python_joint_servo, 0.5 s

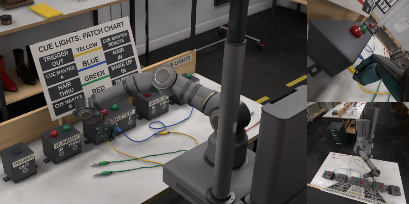R joints -4 75 50 63 104 -93 -32, 523 162 41, 2 3 -100, 1 -100 -3, 0, tips 11 36 103, 17 50 105, 3 47 105. Torso joints 578. Base. Camera -758 1016 1120, 65 -56 -51, -65 -76 0
arm.servo_j([-0.078, 1.310, 0.878, 1.092, 1.807, -1.629, -0.565])
arm.gripper.move(0.000)
arm.move_thumb(0.011, 0.036, 0.103)
arm.move_index(0.017, 0.050, 0.105)
arm.move_middle(0.003, 0.047, 0.105)
torso.move(0.578)
base.move(0.000, 0.000, 0.000)

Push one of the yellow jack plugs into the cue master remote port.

arm.servo_j([-0.054, 1.279, 0.883, 1.168, 1.803, -1.612, -0.521])
arm.gripper.move(0.026)
arm.move_thumb(0.013, 0.019, 0.105)
arm.move_index(0.018, 0.059, 0.106)
arm.move_middle(0.003, 0.060, 0.105)
base.move(0.001, 0.000, 0.000)
